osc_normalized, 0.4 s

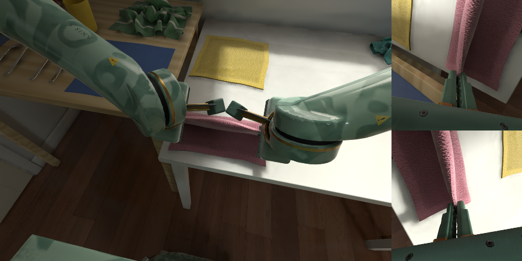R 479 -94 73, 52 0 -85, 85 0 52, 4. L 480 105 75, 53 1 -85, -85 1 -53, 4. Base. Head 12 57. Camera 215 14 446, 53 11 -84, 20 -98 0

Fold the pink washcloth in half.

[-0.135, 0.001, -0.171, 0.002, -0.152, 0.002, 1.00, -0.141, -0.003, -0.173, 0.002, -0.156, 0.003, 1.00, 0.000, 0.000, 0.000, 0.000, 0.000]
